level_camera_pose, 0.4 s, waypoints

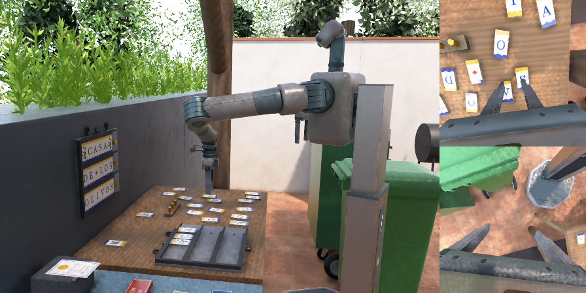R 483 331 2052, 0 100 0, -56 0 -83, 128. L -43 519 1652, 1 100 0, 15 0 99, 46. Base. Camera 1367, 0 18 98, 100 -1 0
R621583763500600500444500417128 L489630663501600500515500599046 B500500500

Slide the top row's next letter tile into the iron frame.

L491631671500600500515500599046
